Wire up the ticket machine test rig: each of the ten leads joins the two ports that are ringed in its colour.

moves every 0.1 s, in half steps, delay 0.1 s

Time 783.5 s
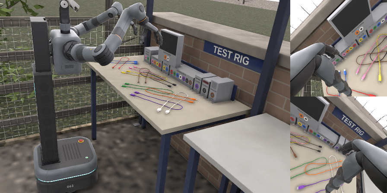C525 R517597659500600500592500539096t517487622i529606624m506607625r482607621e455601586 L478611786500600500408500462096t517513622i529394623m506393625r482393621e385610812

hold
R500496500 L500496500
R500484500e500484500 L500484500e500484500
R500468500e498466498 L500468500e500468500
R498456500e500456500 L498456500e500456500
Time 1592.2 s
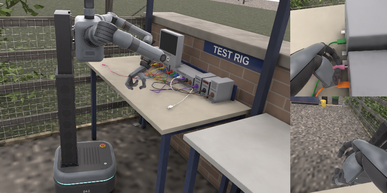C525 R501647585515588455401515496018t517523608i526571609m506544575r487540567e462566560 L524677811553585501570458442000t515466607i525446609m506455564r486457556e439588802

L504498502
hold
hold
L504496502
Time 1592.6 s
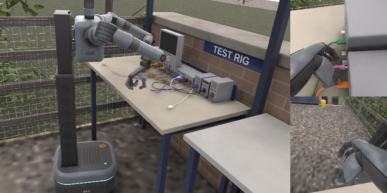C525 R501647585515588455401515496018t517523608i526571609m506544575r487540567e462566560 L524677812553585501570458442000t515466607i525446609m506455564r486457556e439588802

L504494502
L506494501
hold
L508500501
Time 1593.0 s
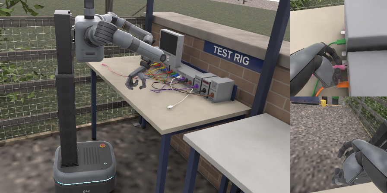C525 R501647585515588455401515496018t517523608i526571609m506544575r487540567e462566560 L524677812552585501570458442000t515465607i525446609m506455564r486457556e439588802

L508502501
L508502503
L508502505
L508500505
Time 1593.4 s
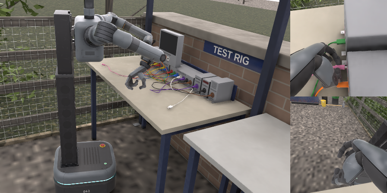C525 R501647585516588455401515496018t517523608i526571609m506544575r487540567e462566560 L525677812552585501570458442000t515465607i525446609m506455564r486457556e440588802

L508496503
hold
hold
L510494503i499511493
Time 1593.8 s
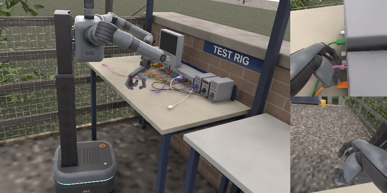C525 R501647585515588455401515496018t517523608i526571609m506544575r487540567e462566560 L525677812552585501570458442000t515465607i525446609m506455564r486457556e440588802

L510492503502500498500t505489495i499512493
L510490503
L510490503
L512492501500500498500
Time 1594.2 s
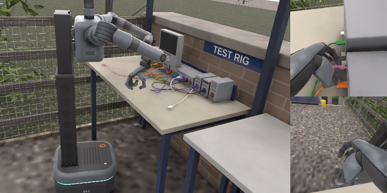C525 R501647585515588455401515496018t517523608i526571609m506544575r487540567e462566560 L525676812553585502570458442000t514465607i525446609m506455564r486457556e440588802

L512494499
L512496501500500496500
L510498505
L507496507
